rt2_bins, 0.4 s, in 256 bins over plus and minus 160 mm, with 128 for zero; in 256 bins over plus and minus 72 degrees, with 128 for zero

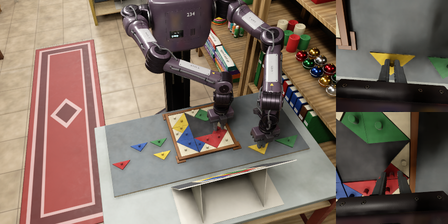R 478 98 39, 0 0 -100, -7 100 0, 24. L 613 256 33, 0 0 -100, -7 100 0, 10. Base. Camera 1328 -243 1153, -67 8 -74, 17 98 -5

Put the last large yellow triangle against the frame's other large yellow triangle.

0 132 106 149 128 128 128 199 117 116 148 128 128 123 240 128 128 128
